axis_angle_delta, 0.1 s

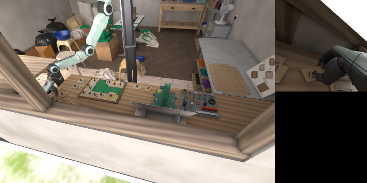R 637 494 76, 0 0 -100, 72 69 0, 25, tips 19 34 148, 31 78 150, 8 78 150, -13 48 80. Base. Camera -7 1377 886, -10 -71 -70, -99 16 -2

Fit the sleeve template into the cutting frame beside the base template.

position: 0.0 0.0 -0.5; rotation: 0.08 -0.93 0.37 0.2; gripper: 2.4; thumb: 0.0 0.1 0.0; index: 0.0 -0.1 0.0; middle: 0.0 -0.1 0.0; ring: 0.0 0.0 0.0
base: 0.0 0.0 0.0
